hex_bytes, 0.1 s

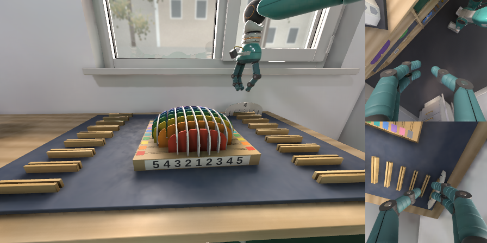R 243 56 526, 2 100 1, -42 0 91, 20, tips 0 -19 145, 12 19 147, -12 18 147. L -497 -54 -123, -4 100 4, 73 6 -68, 20, tips 0 19 145, 12 -18 147, -12 -18 147. Base. Head -21 21. Camera 204, 0 36 93, 100 0 0

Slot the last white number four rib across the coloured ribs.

78085B80C7E68028D6D58800800800800800800800800800800800800800800800D73800800800800800800800800800800800800800800
